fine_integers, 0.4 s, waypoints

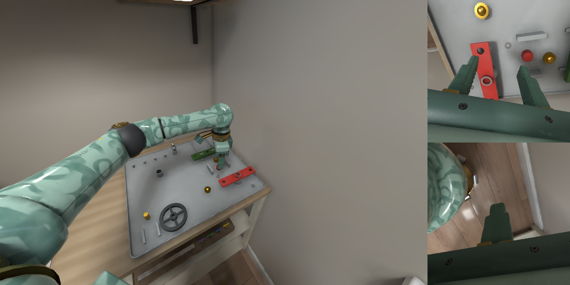R 151 -289 466, 19 -5 -98, 66 -73 17, 0. L 557 156 977, -2 1 -100, 89 46 -1, 58. Base. Head 20 38. Camera 138 30 1415, 74 27 -61, 34 -94 0
15085,-28947,46587,28095,10957,2487,0,55660,15616,97720,-16222,-26681,86,5769,0,0,0,3483,6618

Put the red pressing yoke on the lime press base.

15081,-28956,46580,28097,10957,2500,0,58504,7503,92769,-11451,-29196,61,5769,5,-8,-1,3479,6622
